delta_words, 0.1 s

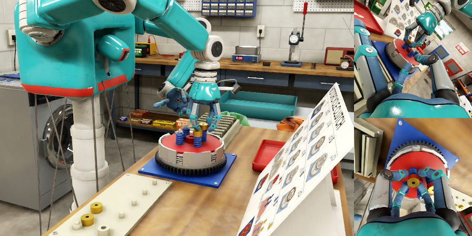R 78 280 900, -1 100 0, -63 -1 -78, 32, tips 0 -23 123, 23 0 123, 0 23 123, -23 0 123. L 29 263 1064, 27 -1 -96, 1 -100 1, 12, tips 0 13 123, 96 0 109, 0 -13 123, -93 0 111. Base. Camera 1242, 0 28 96, 100 -2 0

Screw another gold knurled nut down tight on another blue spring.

R up 1 ccw 27 open 1t500500500i500500500m500500500r500500500 L right 0 close 1t500500500i500500500m500500500r497500497 B500500500
